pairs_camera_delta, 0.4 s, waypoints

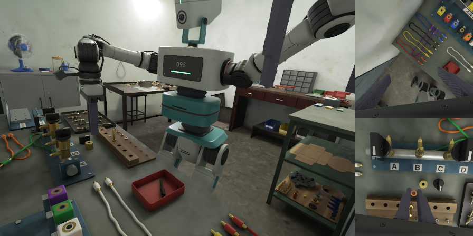R -298 43 648, -7 95 32, -58 -30 75, 16. L 205 -55 275, -8 95 32, -100 -7 -2, 128. Base. Camera 1195, 8 -94 -32

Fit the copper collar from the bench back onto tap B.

R: position x=-51 y=-53 z=-61 rotation rx=+0.2 ry=-4.2 rz=-1.0 grip=-16 | L: position x=+0 y=+0 z=+0
